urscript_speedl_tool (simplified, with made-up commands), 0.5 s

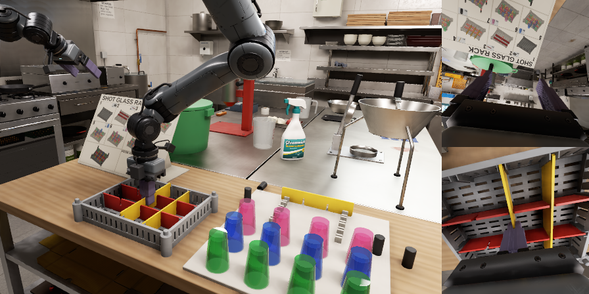R -193 405 761, 1 100 0, 89 -1 -46, 3. L -475 91 1095, 30 64 71, -92 0 38, 94. Base. Camera 1307, 1 31 95, 100 -3 0

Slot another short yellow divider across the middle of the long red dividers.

right: speedl(in_tool([0.001, -0.001, 0.020, 0.00, -0.01, 0.00]), a=5)
right: rq_move(201)
left: speedl(in_tool([0.000, 0.000, 0.000, 0.00, 0.00, 0.00]), a=5)
left: rq_move(0)
set_base([0.000, 0.000, 0.000])
